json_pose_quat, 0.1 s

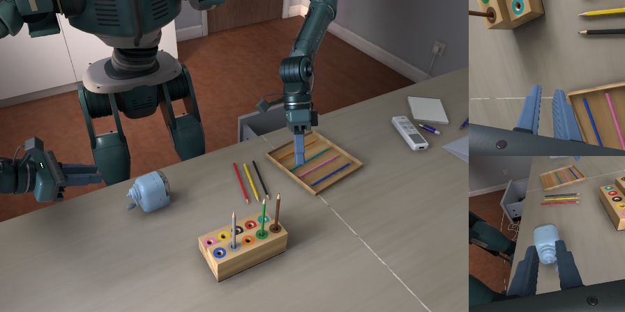R 427 -191 172, -15 90 -42, 99 16 -1, 22. L 514 269 125, 48 -13 -86, -77 40 -49, 16. Base. Camera 1124 -171 762, -70 31 -65, 40 92 0
{"right": {"position": [0.427, -0.191, 0.172], "rotation": [0.413, -0.550, -0.639, -0.346], "gripper": 0.022}, "left": {"position": [0.514, 0.269, 0.125], "rotation": [0.175, -0.514, 0.818, -0.192], "gripper": 0.016}, "base": [0.000, 0.000, 0.000]}

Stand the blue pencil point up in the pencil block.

{"left": {"position": [0.506, 0.292, 0.125], "rotation": [0.116, -0.566, 0.789, -0.208]}}
